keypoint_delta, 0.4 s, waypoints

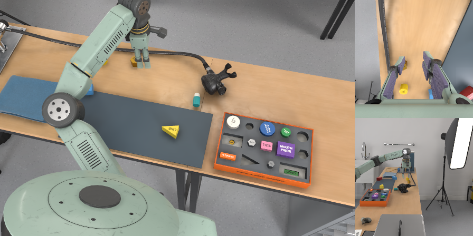R -134 912 716, 0 100 -1, -5 -1 -100, 43. Camera 1000, -2 89 46, 100 2 0

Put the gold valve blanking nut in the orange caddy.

R455520541498500502502502502
